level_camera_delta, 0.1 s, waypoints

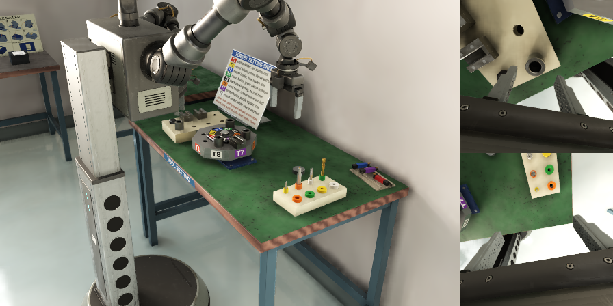R 176 536 1390, 0 100 0, 54 0 -84, 110. L -226 750 1931, 1 100 0, -24 0 -97, 60. Base. Camera 889, 0 45 89, 100 0 0

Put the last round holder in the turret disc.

R502500501 L494512502500500500500 B500500500
